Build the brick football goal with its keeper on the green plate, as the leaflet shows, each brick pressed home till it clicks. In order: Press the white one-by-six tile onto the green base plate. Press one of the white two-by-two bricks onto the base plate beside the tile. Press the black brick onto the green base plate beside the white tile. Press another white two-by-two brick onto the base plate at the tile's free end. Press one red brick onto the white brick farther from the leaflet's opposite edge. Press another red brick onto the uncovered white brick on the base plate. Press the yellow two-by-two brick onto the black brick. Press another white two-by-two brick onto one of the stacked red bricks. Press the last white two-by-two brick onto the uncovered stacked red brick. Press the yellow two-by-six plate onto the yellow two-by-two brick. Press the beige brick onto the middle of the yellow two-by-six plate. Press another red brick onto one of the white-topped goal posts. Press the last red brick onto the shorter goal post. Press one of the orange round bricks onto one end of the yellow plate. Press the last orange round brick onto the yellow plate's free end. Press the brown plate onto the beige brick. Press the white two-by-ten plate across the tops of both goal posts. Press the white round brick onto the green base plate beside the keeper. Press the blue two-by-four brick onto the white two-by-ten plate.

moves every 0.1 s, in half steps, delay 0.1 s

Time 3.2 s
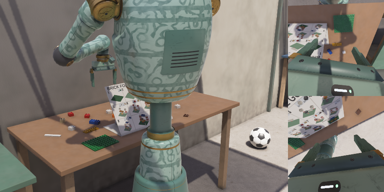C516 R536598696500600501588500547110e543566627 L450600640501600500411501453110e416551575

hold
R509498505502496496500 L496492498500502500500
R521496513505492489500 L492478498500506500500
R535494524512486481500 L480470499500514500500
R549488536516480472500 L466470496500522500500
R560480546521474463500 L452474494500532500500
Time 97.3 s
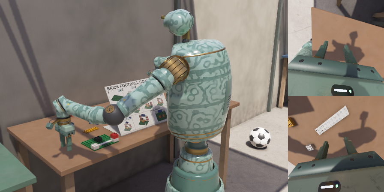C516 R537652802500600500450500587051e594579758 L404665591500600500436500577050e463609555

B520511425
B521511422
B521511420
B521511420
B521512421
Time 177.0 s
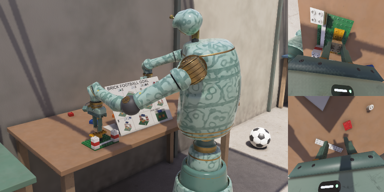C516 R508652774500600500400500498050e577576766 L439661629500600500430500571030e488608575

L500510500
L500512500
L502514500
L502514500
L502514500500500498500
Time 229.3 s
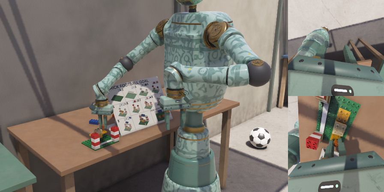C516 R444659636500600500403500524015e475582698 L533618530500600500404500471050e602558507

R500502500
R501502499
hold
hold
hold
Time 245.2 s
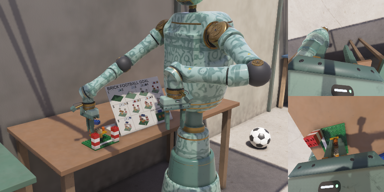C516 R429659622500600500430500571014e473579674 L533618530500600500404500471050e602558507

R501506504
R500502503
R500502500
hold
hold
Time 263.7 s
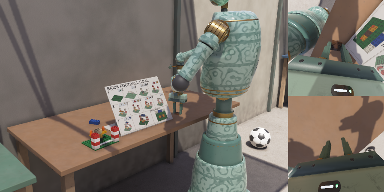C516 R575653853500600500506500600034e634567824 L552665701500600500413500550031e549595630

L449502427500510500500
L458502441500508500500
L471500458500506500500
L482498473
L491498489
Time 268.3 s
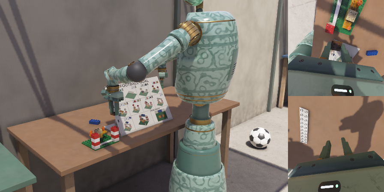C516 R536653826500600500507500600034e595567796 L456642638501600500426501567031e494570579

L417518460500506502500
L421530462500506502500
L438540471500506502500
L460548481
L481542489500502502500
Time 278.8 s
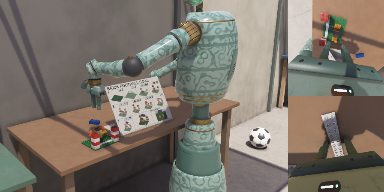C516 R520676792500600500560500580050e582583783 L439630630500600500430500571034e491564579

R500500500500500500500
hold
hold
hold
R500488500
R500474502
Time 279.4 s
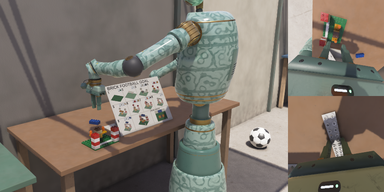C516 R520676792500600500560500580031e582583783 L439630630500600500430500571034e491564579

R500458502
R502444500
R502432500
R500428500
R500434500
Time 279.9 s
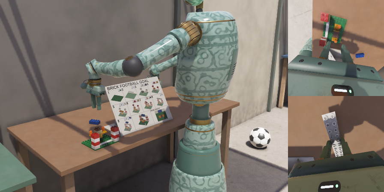C516 R520661792500600500560500580031e587576790 L439630630500600500430500571034e491564579

R500446500
R500462500
R502476500
R500488500
hold
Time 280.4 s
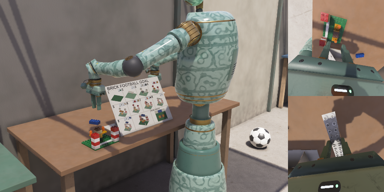C516 R521650792500600500560500580031e589572793 L439630630500600500430500571034e491564580

hold
hold
B501502504
B505508515
B510516530
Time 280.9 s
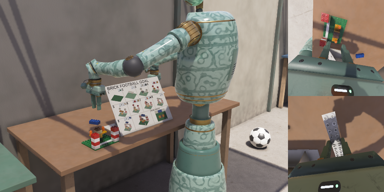C516 R519650791500600499559501580031e588572793 L439630628500600500429500571034e491564579

B515524545
B519530557
B521534565
B521536568
B521536567
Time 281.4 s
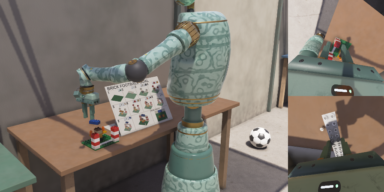C516 R481650764500600500542500591031e553572781 L435630588500600500416500555034e496564553

B520534563
B517529555
B513522543
B509515528
B504507512
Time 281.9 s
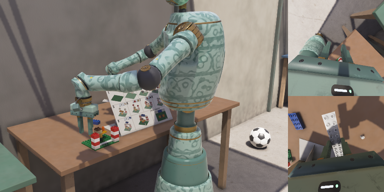C516 R449650728500600500522500597031e513572759 L441630547500600501407500537034e508564524

hold
hold
hold
R501498498
hold
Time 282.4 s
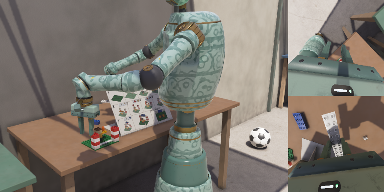C516 R448650726500600500522500598031e510572756 L442630545500600500407500536034e510564521

hold
hold
R495484496
R487468489500498500500
R472462477500494500500
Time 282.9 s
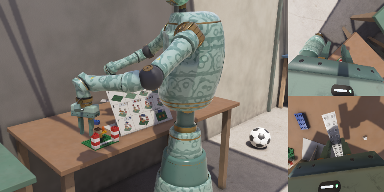C516 R447646725500600500521500598031e509571756 L442630545500600500407500536034e510564521

R459464466500490500500
R445466452500488500500
R434468442500484500500
R432474435500482500500
R436480432502482501500
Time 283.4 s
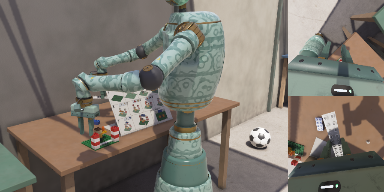C516 R431638712501600499508501600031e495571744 L442630545500600500407500536034e510564521

R441484429501482503500
R444486426499482502500
R452488423499480502500
R457492420499480502500
R464494419499480502500
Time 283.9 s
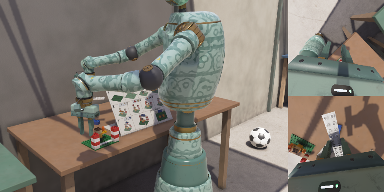C516 R417634691501600500490500599031e482570721 L442630545500600500407500536034e510564521

R471496417499478502500
R482498415501478503500
R491500414502478501500
R501502415500478500500
R511502417499478502500
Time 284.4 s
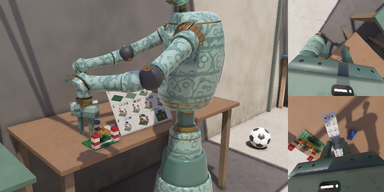C516 R412634670501600500471500596031e476567703 L442630545500600500407500536034e510564521

R522504417499478502500
R530508417500478500500
R540510421498478499500
R547510424498478499500
R553512426500480500500
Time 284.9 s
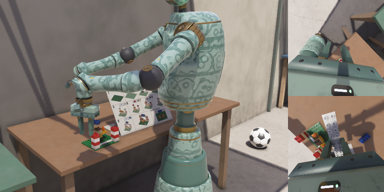C516 R421637645500600500449500586031e478569688 L442630545500600500407500536034e510564521

R558512428500482500500e513514481
R565516432498482499500
R568518436498482499500
R570522438500484500500
R571526441500484500500
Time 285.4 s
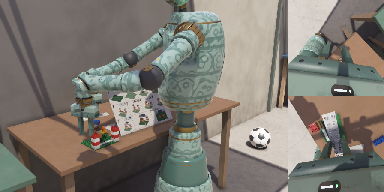C516 R438642626500600500436500576031e483575682 L442630545500600500407500536034e510564521

R563528451500486500500
R550528463498490499500
R534528478498494499500
R517526489
R505520498
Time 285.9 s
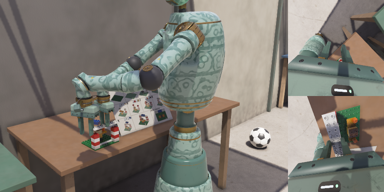C516 R450650617500600500429500571031e488579677 L442630545500600500407500536034e510564521

R503512499
hold
R502502501
hold
R499500502
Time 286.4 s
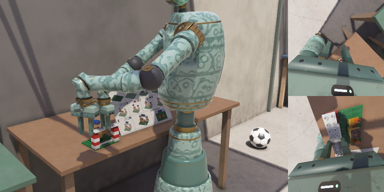C516 R450652617500600499429500571031e488580677 L442630545500600500407500536034e510564521

hold
hold
R495500502
R490500505
R492502504
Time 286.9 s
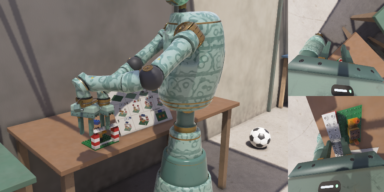C516 R449652618500600499430500571031e488580676 L442630545500600500407500536034e510564521

R497504501
R500504500
hold
hold
hold
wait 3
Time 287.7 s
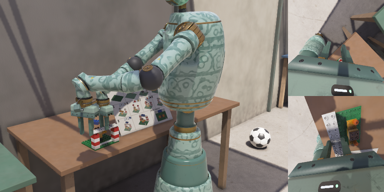C516 R448653618500600499429500571031e488579676 L442630545500600500407500536034e510564521

R500502500
R502504501
R503504499
R500506500
R500508500
R502510501
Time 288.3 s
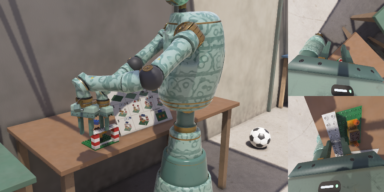C516 R448654618500600500429500571031e489579674 L442630545500600500407500536034e510564521

R502516501
R502520501
R501522503
hold
hold
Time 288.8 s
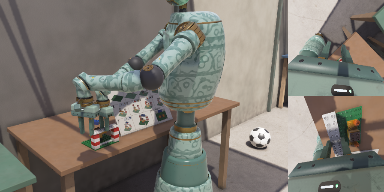C516 R448655617500600499429500571031e489579674 L442630545500600500407500536034e510564521

R501506503
R501496503
R503494503
R504494501
R504500501
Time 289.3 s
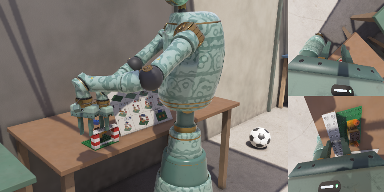C516 R449654618500600499429500571031e489580675 L441630545500600500407500536034e510564521

R500504500
R500508500
R500510500
R502514501
R502518501
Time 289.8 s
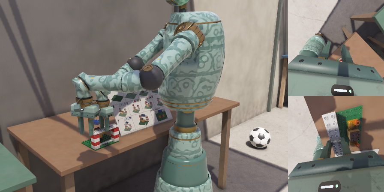C516 R449655618500600499429500571031e489580674 L442630545500600500407500536034e510564521

R502520501
hold
hold
R502508501
R502502501
R502500501
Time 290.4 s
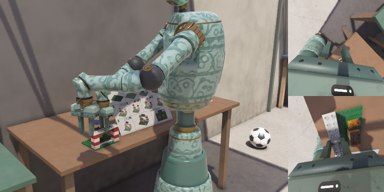C516 R449655618500600499429500571031e489580675 L442630545500600500407500536034e510564521

hold
R502498501
hold
R500502500
R500504500
R502508501
R502510501
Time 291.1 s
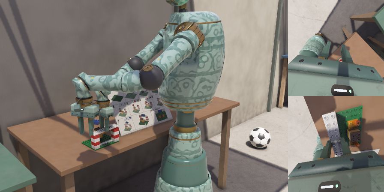C516 R449655618500600499429500571031e489580674 L442630545500600500407500536034e510564521

hold
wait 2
R502504501
R502500501
R502498501
R500498500501500498511
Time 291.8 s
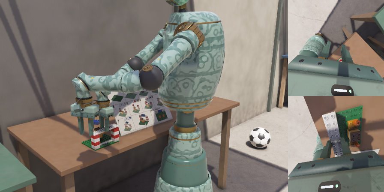C516 R449655618500600499429500571031e489580675 L442630545500600500407500536034e510564521

hold
hold
hold
R502498501
R503490503
R504484506
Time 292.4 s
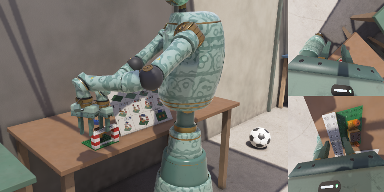C516 R449655618501600500429501571042e489580674 L442630545500600500407500536034e510564521

R511478510
R519476518
R526482527e492510550
R533488533502500501460
R534494536502500501460
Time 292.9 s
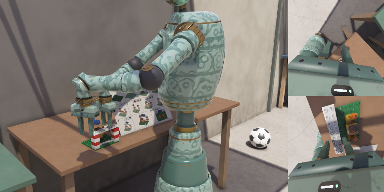C516 R453650621500600500430500571042e488582684 L442630545500600500407500536034e510564521

R533500533500500500475
R527504525
R518506515
R508504507
hold
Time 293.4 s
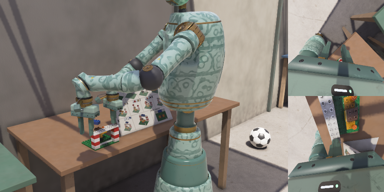C516 R460650629499600500429500571000e489585695 L442630545500600500407500536034e510564521

hold
R502504501
R500510500
R500510500
R503508499
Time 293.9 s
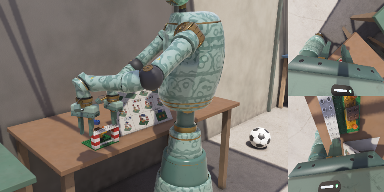C516 R460652629500600500429500571000e489586694 L442630545500600500407500536034e510564521

hold
R502502501
hold
R500502500
R502504501
R502508501
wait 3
R502502501
R500496500
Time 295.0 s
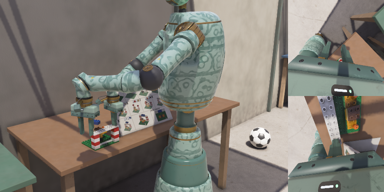C516 R460652629500600500429500571000e490586694 L442630545500600500407500536034e510564521

R500492500
R500490500500502500540
R502494501500502500540
R500498500500500500540
hold
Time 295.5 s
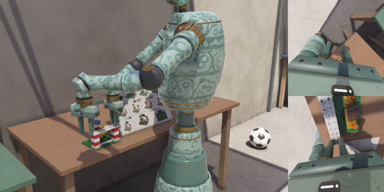C516 R460651629500600500430500571033e489586694 L442630545500600500407500536034e510564521

R500500500
R502508501
R502518501
R502524501
R500522500
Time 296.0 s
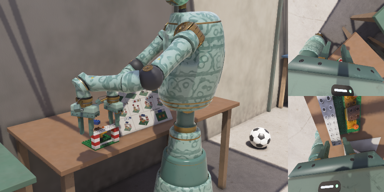C516 R460653629500600500430500571042e490586694 L442630545500600500407500536034e510564521

R500518500
R502512501
R502506501
hold
hold
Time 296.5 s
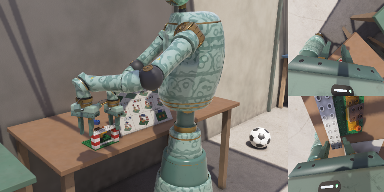C516 R460657629500600500430500571042e491587693 L442630545500600500407500536034e510564521

R500498500500500500479
hold
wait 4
R502504501
R502508501
R502514501
